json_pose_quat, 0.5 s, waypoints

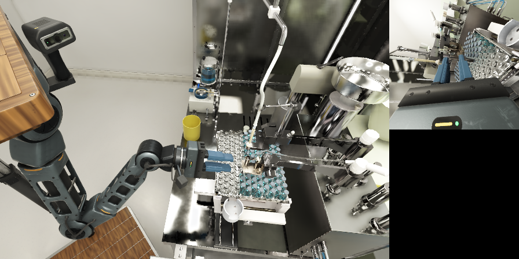R 673 -309 1167, 76 -63 -15, -38 -25 -89, 24. Camera 399 -500 1686, 41 51 -76, 78 -62 0
{"arm": {"position": [0.673, -0.309, 1.167], "rotation": [0.141, -0.467, 0.598, -0.637], "gripper": 0.024}}

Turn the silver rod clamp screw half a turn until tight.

{"arm": {"position": [0.680, -0.310, 1.133], "rotation": [0.038, -0.483, 0.522, -0.702]}}
